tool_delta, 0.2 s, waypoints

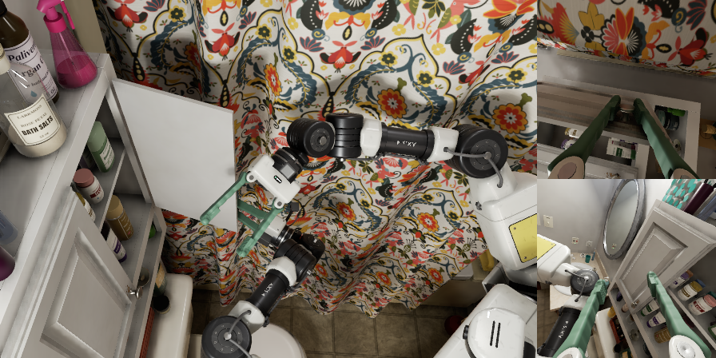R -50 730 368, -64 33 -69, -72 -56 41, 80. L -65 1013 600, -86 -14 50, -13 99 4, 24. Camera 2357, 3 83 56, 100 -4 0

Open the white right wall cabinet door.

R499500500500500500500 L537501515499488503488
